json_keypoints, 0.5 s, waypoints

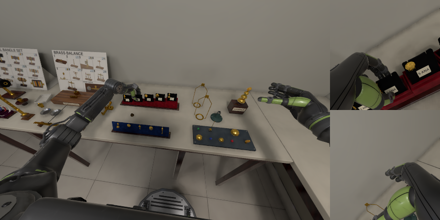R 452 -322 310, 68 70 -20, 72 -70 0, 96, tips 15 -12 123, 21 106 124, 4 106 125, -13 107 122, -28 104 102. L 659 260 61, 13 -18 -97, -99 2 -14, 29, tips 15 -25 125, 24 -69 125, 6 -69 126, -10 -41 61, -22 -39 56. Base. Camera 102 8 553, 68 8 -73, 11 -99 0
{"right": {"points": [369.5, -406.5, 334.1, 410.0, -281.8, 309.9, 493.2, -362.7, 310.3], "thumb": [14.9, -12.1, 123.1], "index": [21.1, 105.7, 124.2], "middle": [3.9, 106.3, 125.3], "ring": [-12.5, 106.7, 121.6], "little": [-28.2, 104.4, 102.2]}, "left": {"points": [642.8, 281.9, 177.4, 634.5, 260.5, 57.1, 683.0, 259.3, 64.0], "thumb": [14.7, -24.8, 124.5], "index": [24.0, -68.7, 125.3], "middle": [6.2, -68.9, 125.7], "ring": [-9.9, -41.2, 61.2], "little": [-21.5, -38.8, 56.2]}, "base": [0.0, 0.0, 0.000]}

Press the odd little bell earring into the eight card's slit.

{"right": {"points": [369.4, -406.6, 334.2, 409.9, -281.9, 309.9, 493.0, -362.8, 310.4], "thumb": [14.9, -12.0, 123.1]}, "left": {"points": [643.9, 281.6, 184.3, 635.6, 260.2, 64.0, 684.0, 259.0, 70.8], "thumb": [14.8, -24.6, 124.5], "index": [24.0, -68.8, 125.2], "middle": [6.2, -69.3, 125.6], "ring": [-9.8, -40.0, 65.4], "little": [-20.8, -38.6, 58.5]}}
